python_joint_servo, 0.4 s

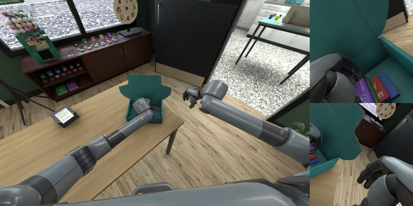R joints 11 65 -30 125 35 -60 43, 535 -245 222, 2 1 -100, 98 19 2, 45, tips 17 16 124, 26 78 125, 6 78 125, -15 78 121. L joints 32 13 -53 71 2 -55 55, 623 -3 61, 3 -1 -100, -99 14 -3, 53, tips 17 -9 123, 26 -78 125, 6 -78 124, -15 -79 121. Torso joints 787. Base. Head -6 50. Camera 126 -8 736, 63 -6 -77, -10 -100 0
right.servo_j([0.197, 1.141, -0.528, 2.180, 0.612, -1.040, 0.759])
right.gripper.move(0.045)
right.move_thumb(0.017, 0.016, 0.124)
right.move_index(0.026, 0.078, 0.125)
right.move_middle(0.006, 0.078, 0.125)
right.move_ring(-0.015, 0.078, 0.121)
left.servo_j([0.556, 0.224, -0.917, 1.245, 0.035, -0.956, 0.964])
left.gripper.move(0.053)
left.move_thumb(0.017, -0.009, 0.123)
left.move_index(0.026, -0.078, 0.125)
left.move_middle(0.006, -0.078, 0.124)
left.move_ring(-0.015, -0.079, 0.121)
torso.move(0.787)
base.move(0.000, 0.000, 0.000)
head.move(-0.098, 0.880)

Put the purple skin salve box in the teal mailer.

right.servo_j([0.359, 1.005, -0.608, 2.153, 0.494, -1.199, 0.874])
right.gripper.move(0.032)
right.move_thumb(0.018, 0.027, 0.123)
right.move_index(0.026, 0.071, 0.125)
right.move_middle(0.006, 0.074, 0.125)
right.move_ring(-0.015, 0.075, 0.121)
left.servo_j([0.555, 0.227, -0.916, 1.251, 0.037, -0.959, 0.962])
left.gripper.move(0.057)
left.move_thumb(0.017, -0.008, 0.124)
left.move_index(0.026, -0.080, 0.125)
left.move_middle(0.006, -0.081, 0.125)
left.move_ring(-0.015, -0.081, 0.121)
